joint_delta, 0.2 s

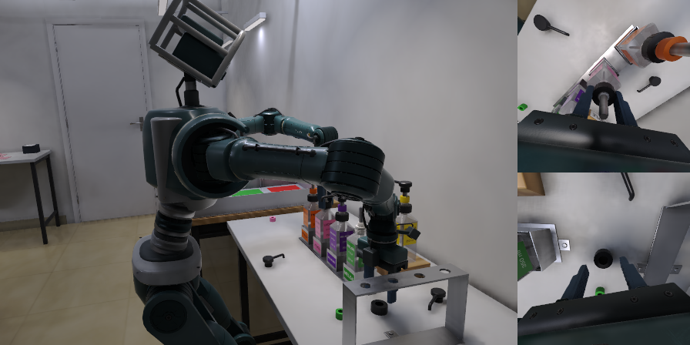R joints 96 59 -122 109 -97 63 36, 407 -293 53, 0 0 -100, 26 -97 0, 57. L joints 94 24 -97 101 -88 84 -160, 430 51 171, 1 0 -100, 84 54 1, 36. Torso joints 396. Base. Camera -68 -1010 524, 25 94 -21, 96 -26 -4

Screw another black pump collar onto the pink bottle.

L500500500500500500500512 B500500500
